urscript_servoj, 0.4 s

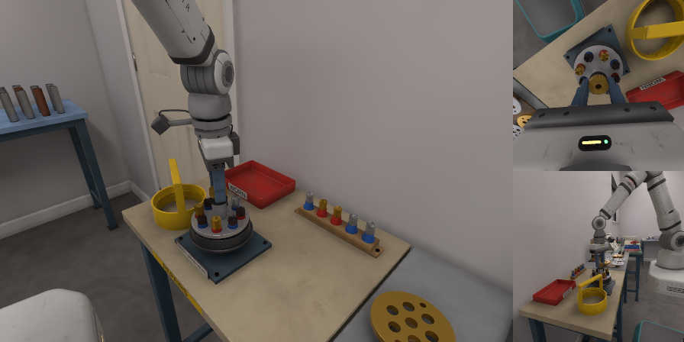R joints -35 20 120 0 41 -130, 420 255 943, 0 0 -100, 25 97 0, 34. Torso joints 486. Base. Camera 227 -193 1243, 47 74 -47, 84 -54 -1
servoj([-0.6157, 0.3406, 2.0857, 0.0024, 0.7133, -2.2725])
rq_move(175)
set_torso([0.486])
set_base([0.000, 0.000, 0.0000])

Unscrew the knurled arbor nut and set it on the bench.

servoj([-0.6133, 0.3335, 2.0874, 0.0025, 0.7146, -2.8977])
rq_move(187)
